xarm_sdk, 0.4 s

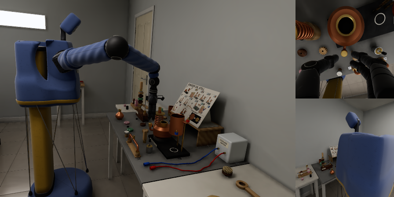R 666 -458 189, 0 1 -100, -34 -94 -1, 34, tips 0 -29 177, 15 27 178, -15 27 178. Base. Camera 149 -1737 656, 34 91 -23, 94 -33 7
arm.set_servo_cartesian([666.3, -458.3, 189.3, -179.3, 0.2, -19.8])
arm.set_gripper_position(187)
arm.move_thumb(0.0, -28.9, 176.7)
arm.move_index(15.2, 27.4, 178.2)
arm.move_middle(-15.2, 26.8, 177.9)
base.move(0.0, 0.0, 0.0)

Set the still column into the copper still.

arm.set_servo_cartesian([669.0, -454.8, 191.1, -179.1, -0.2, -17.8])
arm.set_gripper_position(220)
arm.move_thumb(0.0, -33.9, 176.7)
arm.move_index(15.2, 32.4, 178.2)
arm.move_middle(-15.2, 32.3, 177.8)
base.move(0.0, -0.1, 0.0)
